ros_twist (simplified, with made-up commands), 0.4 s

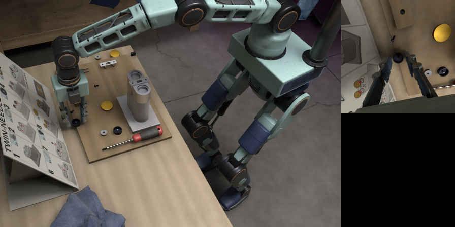R 702 -121 841, 0 1 -100, -99 16 0, 38. Camera 959 657 1851, -41 -49 -77, -83 55 9

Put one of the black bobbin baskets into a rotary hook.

twist: {linear: {x: -0.001, y: 0.001, z: 0.010}, angular: {x: 0.00, y: 0.00, z: 0.00}}
gripper: {position: 0.025}
